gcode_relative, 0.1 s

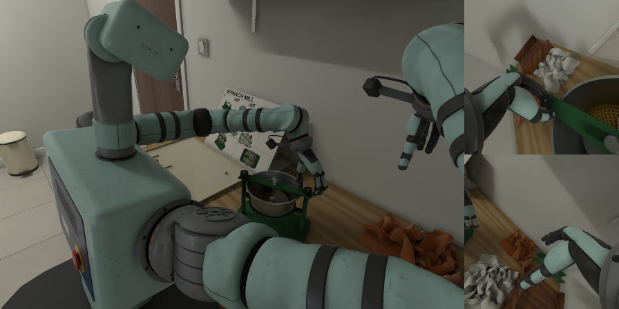R 442 -346 397, 0 0 -100, 100 0 0, 81, tips 13 -10 103, 18 89 104, 3 89 105. L 489 -127 174, 0 1 -100, 4 100 1, 33, tips 13 -17 104, 18 -62 105, 3 -62 105. Base. Camera -69 -441 629, 57 65 -50, 75 -66 0

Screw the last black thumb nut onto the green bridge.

T1 G91 G1 X-0.1 Y-0.4 Z0.0
T2 G91 G1 X0.0 Y0.0 Z0.0 A0.0 B-0.2 C10.3 S33.3
